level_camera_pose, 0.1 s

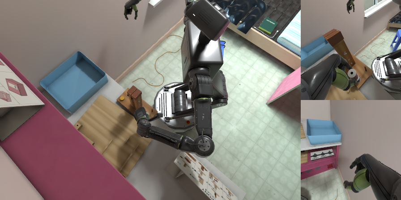R -130 1055 1045, 3 94 -35, -100 2 -3, 27, tips 15 18 125, 15 76 125, 6 44 74, -10 40 66, -21 39 60. L -14 1109 329, 26 96 13, 49 -1 -87, 13, tips 15 -27 124, 15 -67 125, 6 -45 63, -10 -43 55, -22 -42 51. Base. Camera 1261, 1 93 36, 100 -1 0
R468764511503594465400502497027t500500500i500500500m500500500r500500500l500500500 L496777332526596513549499413013t500500500i500500500m500500500r500500500l500500500 B500500500

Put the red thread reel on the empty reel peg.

Rt500499500r500500499 L503781342527596511541499409000t501487497i502513497
